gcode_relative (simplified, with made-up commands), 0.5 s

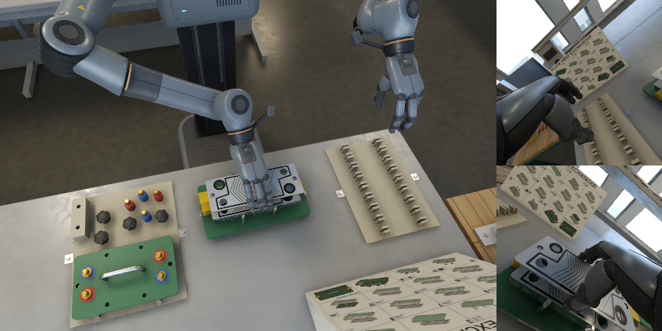R 598 18 93, 15 7 -99, 99 2 16, 83, tips 16 -1 123, 29 102 125, 6 96 125, -17 97 121. L 557 341 240, 18 0 -98, -98 0 -18, 67, tips 16 -5 124, 27 -88 125, 6 -88 125, -13 -40 67. Base. Camera 942 -108 803, -50 14 -86, 24 97 2

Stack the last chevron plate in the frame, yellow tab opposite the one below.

T1 G91 G1 X-0.7 Y-0.4 Z-4.2 A0.0 B0.0 C0.0 S69.9
T1 M100 (thumb) -0.4 -1.4 0.7
